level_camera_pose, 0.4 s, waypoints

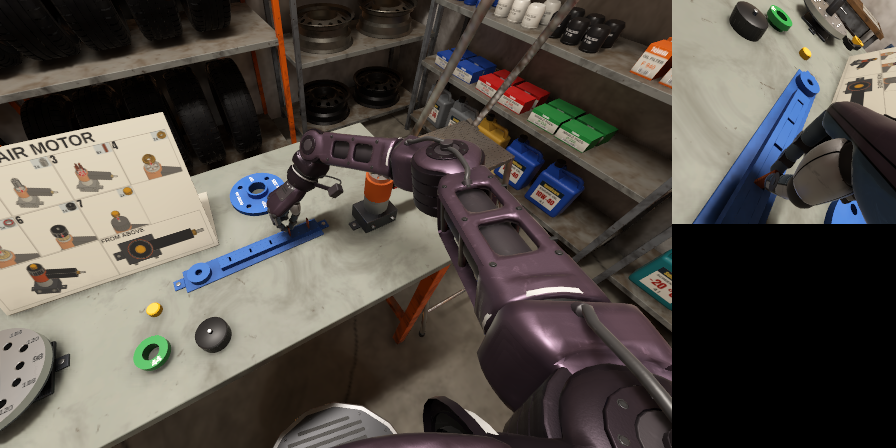R -110 533 406, 0 100 0, -88 0 -48, 0, tips 13 34 104, 14 46 105, 6 37 58, -8 34 52, -18 33 47. Base. Camera 582, 0 79 61, 100 0 0
R472633351500600500412500452000t500500500i500500500m500500500r500500500l500500500 B500500500

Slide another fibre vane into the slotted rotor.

R473629351500600500412500452000t501506498i501495498m500500498r500501498l500501499
